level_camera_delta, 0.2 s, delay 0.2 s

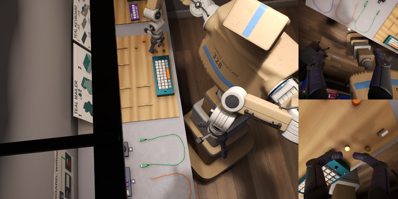R -7 1588 1071, 0 100 1, 63 -1 78, 23, tips 0 -21 129, 0 18 129. L 201 1160 362, 0 100 0, -56 0 83, 126, tips 0 75 146, 0 -74 147. Base. Camera 1633, -3 91 42, 100 3 0

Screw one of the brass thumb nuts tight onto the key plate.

R499506499500500500503t500500501i500503501 L500500500500500500500 B500500500
